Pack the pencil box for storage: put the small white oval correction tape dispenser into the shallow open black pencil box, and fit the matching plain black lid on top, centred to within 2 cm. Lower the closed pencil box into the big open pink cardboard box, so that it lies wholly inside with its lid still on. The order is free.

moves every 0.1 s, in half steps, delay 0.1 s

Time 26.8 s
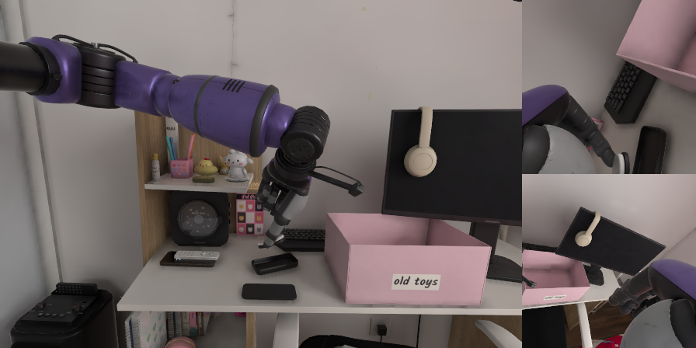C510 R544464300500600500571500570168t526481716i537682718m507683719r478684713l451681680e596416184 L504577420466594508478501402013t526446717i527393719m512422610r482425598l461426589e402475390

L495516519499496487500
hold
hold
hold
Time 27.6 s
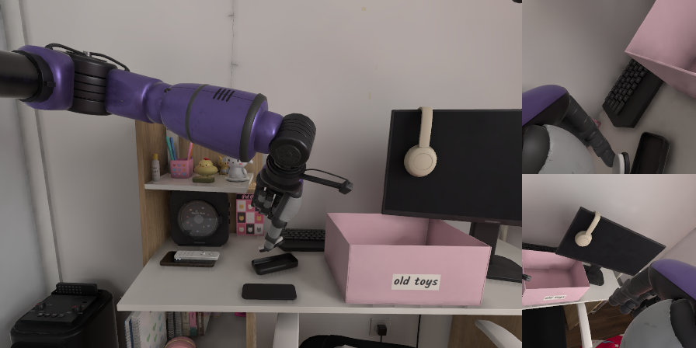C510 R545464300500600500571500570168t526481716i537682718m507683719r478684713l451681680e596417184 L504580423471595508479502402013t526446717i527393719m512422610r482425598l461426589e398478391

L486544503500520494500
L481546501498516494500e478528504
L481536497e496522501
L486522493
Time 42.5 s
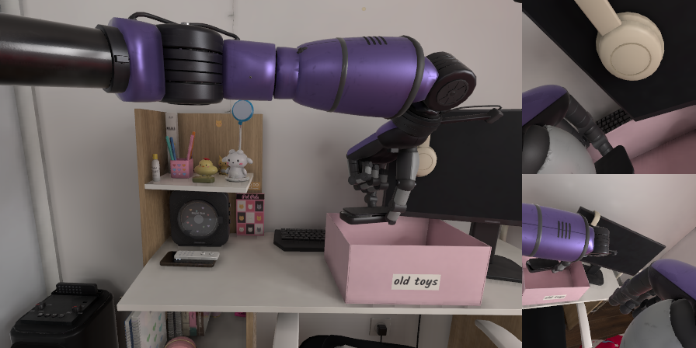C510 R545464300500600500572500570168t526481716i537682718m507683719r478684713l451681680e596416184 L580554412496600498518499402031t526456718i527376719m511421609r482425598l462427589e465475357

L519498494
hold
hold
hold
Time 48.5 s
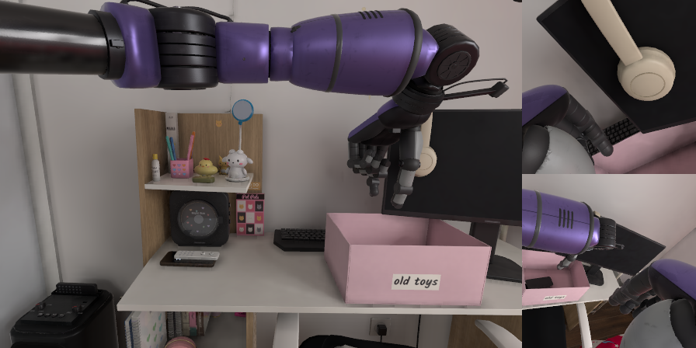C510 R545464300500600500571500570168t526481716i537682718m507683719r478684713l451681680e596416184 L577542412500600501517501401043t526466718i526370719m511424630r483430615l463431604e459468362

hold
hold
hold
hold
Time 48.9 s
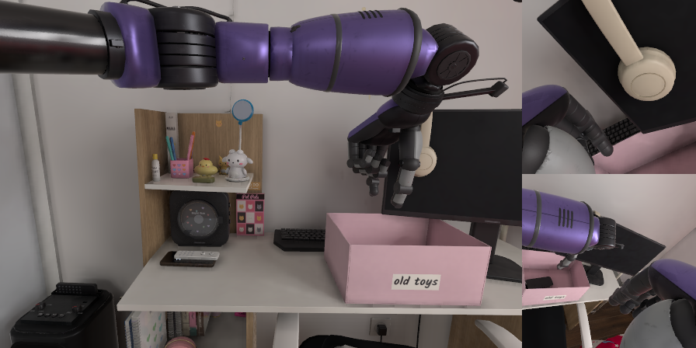C510 R545464300500600500571500570168t526481716i537682718m507683719r478684713l451681680e596416184 L577542412500600501517501401043t526466718i526370719m511424630r483430615l463431604e459468361

hold
hold
hold
hold
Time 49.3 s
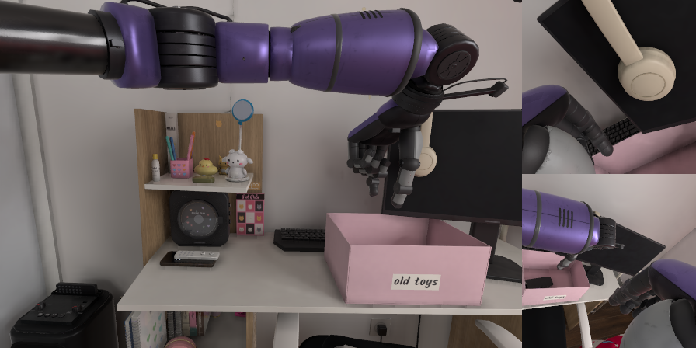C510 R545464300500600500571500570168t526481716i537682718m507683719r478684713l451681680e596416184 L577542412500600501517501401043t526466718i526370719m511424630r483430615l463431604e459468361

hold
hold
hold
hold
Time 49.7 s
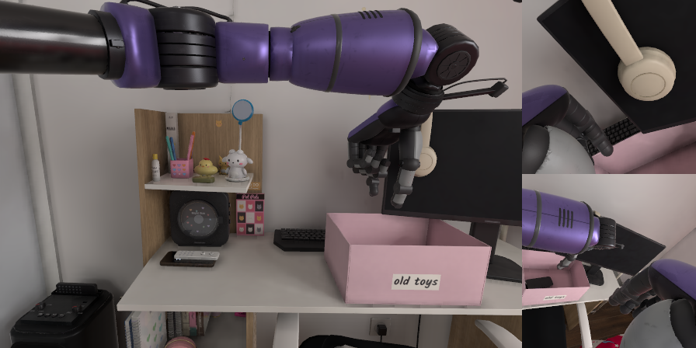C510 R545464300500600500571500570168t526481716i537682718m507683719r478684713l451681680e596416184 L577542412500600501517501401043t526466718i526370719m511424630r483430615l463431604e459468361

done
